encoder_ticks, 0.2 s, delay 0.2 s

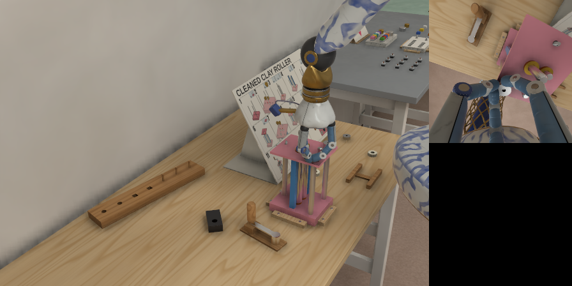R joints -88 29 -38 123 30 38 97, 268 315 197, -1 1 -100, 37 -93 -2, 9, tips 0 -11 143, 14 1 145, -10 -7 138. Torso joints 584. Base. Camera -532 913 785, 80 -35 -48, -42 -91 -5
1048,2373,1619,3447,2395,2477,3156,9,0,-11,143,14,1,145,-10,-7,138,584,0,0,2048

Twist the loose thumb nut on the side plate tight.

1014,2392,1574,3452,2434,2483,3318,0,0,-7,142,3,1,141,-5,3,141,584,0,0,2048
